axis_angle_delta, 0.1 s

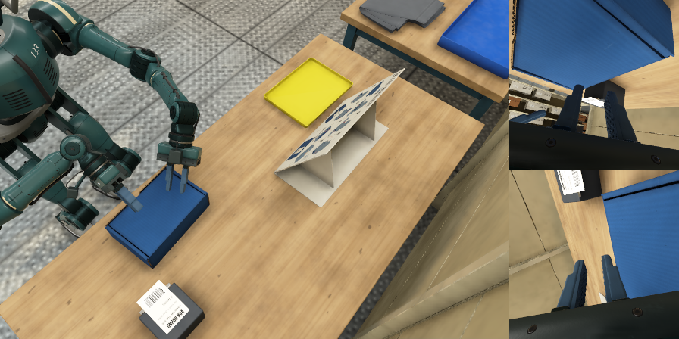R 612 -164 958, 81 -13 -57, -57 9 -82, 21. L 653 -53 922, 21 -68 -70, 96 29 -1, 28. Base. Camera 1069 -423 1873, -22 47 -85, 88 47 3

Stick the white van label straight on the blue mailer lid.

right position: 2.2 -4.2 -1.3; rotation: 0.00 0.00 -1.00 1.0; gripper: 4.4
left position: 0.0 0.0 0.0
base: 0.0 0.0 0.0
